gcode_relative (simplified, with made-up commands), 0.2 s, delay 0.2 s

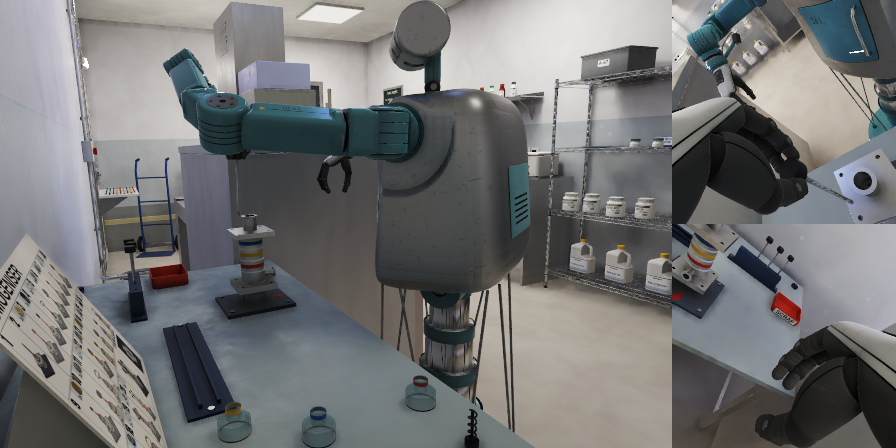R 421 -129 257, 0 0 -100, 70 71 0, 38, tips 14 20 124, 24 73 125, 7 73 125. L 456 253 378, 0 0 -100, 31 95 1, 17, tips 16 -32 124, 24 -64 125, 6 -63 125. Base. Camera -372 1018 393, 56 -81 -18, -82 -57 -3

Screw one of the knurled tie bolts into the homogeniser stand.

T2 G91 G1 X5.0 Y6.6 Z-7.5 A-1.3 B0.1 C-0.1 S2.0
